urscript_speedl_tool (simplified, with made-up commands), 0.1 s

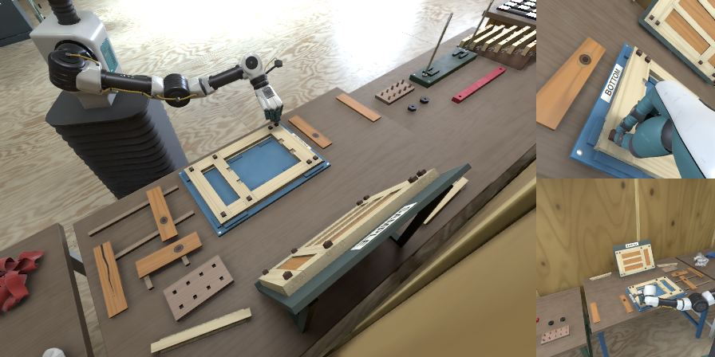R -10 681 821, 5 100 -4, 54 -6 -84, 0, tips 14 39 125, 17 50 125, 6 43 73, -10 40 65, -21 39 59. Base. Camera 1560, -5 79 61, 100 6 0

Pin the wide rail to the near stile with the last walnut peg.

speedl(in_tool([-0.003, -0.002, -0.034, 0.00, 0.00, 0.00]), a=5)
rq_move(255)
set_thumb([0.000, 0.000, 0.000])
set_index([0.000, 0.000, 0.000])
set_middle([0.000, 0.000, 0.000])
set_ring([0.000, 0.000, 0.000])
set_little([0.000, 0.000, 0.000])
set_base([0.000, 0.000, 0.00])
